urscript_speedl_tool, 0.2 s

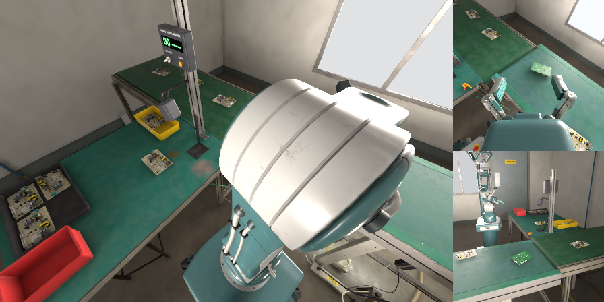R 311 345 459, 2 38 93, 98 -19 6, 70. Base. Camera 1478, 0 77 64, 100 0 0

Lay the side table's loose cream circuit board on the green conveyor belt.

speedl(in_tool([-0.013, -0.157, 0.066, 0.37, -0.01, -0.15]), a=5)
rq_move(1)
set_base([0.000, 0.000, 0.00])
